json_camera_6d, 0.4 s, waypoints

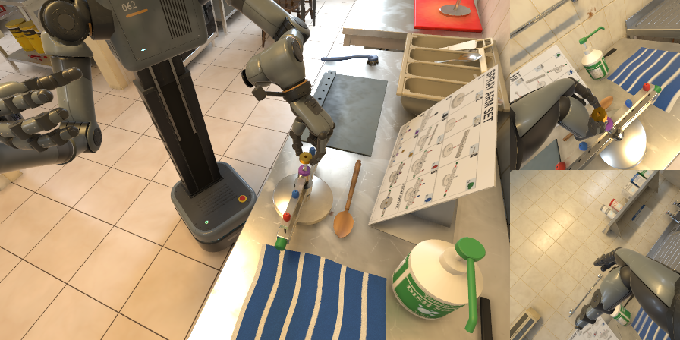R -252 -105 354, 93 -37 5, 28 58 -76, 96, tips 17 -13 122, 29 106 123, 6 107 125, -18 107 121. L 125 -37 649, -4 73 68, -80 -43 42, 13, tips 18 -26 123, 25 -67 125, 6 -45 63, -14 -43 56. Base. Camera 1529, -9 -64 -76
{"right": {"position": [-0.252, -0.105, 0.354], "rotation": [-0.253, -0.721, -0.645, 0.278, 0.585, -0.762], "gripper": 0.096, "thumb": [0.017, -0.013, 0.122], "index": [0.029, 0.106, 0.123], "middle": [0.006, 0.107, 0.125], "ring": [-0.018, 0.107, 0.121]}, "left": {"position": [0.125, -0.037, 0.649], "rotation": [-0.603, 0.526, -0.600, -0.797, -0.431, 0.423], "gripper": 0.013, "thumb": [0.018, -0.026, 0.123], "index": [0.025, -0.067, 0.125], "middle": [0.006, -0.045, 0.063], "ring": [-0.014, -0.043, 0.056]}, "base": [0.000, 0.000, 0.000]}

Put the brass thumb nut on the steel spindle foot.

{"right": {"position": [-0.251, -0.107, 0.355], "rotation": [-0.253, -0.722, -0.645, 0.279, 0.584, -0.763], "gripper": 0.096, "thumb": [0.017, -0.013, 0.122], "index": [0.029, 0.106, 0.124], "middle": [0.006, 0.107, 0.125], "ring": [-0.018, 0.107, 0.121]}, "left": {"position": [0.127, -0.032, 0.657], "rotation": [-0.603, 0.521, -0.603, -0.797, -0.429, 0.426], "gripper": 0.000, "thumb": [0.020, -0.041, 0.119], "index": [0.024, -0.053, 0.121], "middle": [0.006, -0.044, 0.064], "ring": [-0.013, -0.043, 0.056]}, "base": [0.000, 0.000, 0.001]}
